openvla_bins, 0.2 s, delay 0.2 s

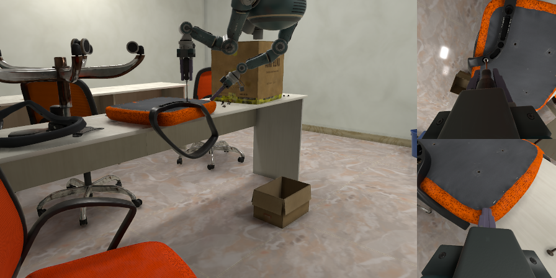R 21 -221 1812, -70 70 17, -2 -26 97, 0. L -105 -295 1592, 1 97 25, -97 -5 23, 30. Camera 1075, -1 -97 -25

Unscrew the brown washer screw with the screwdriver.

128 128 128 128 128 128 0 128 128 128 129 216 150 1
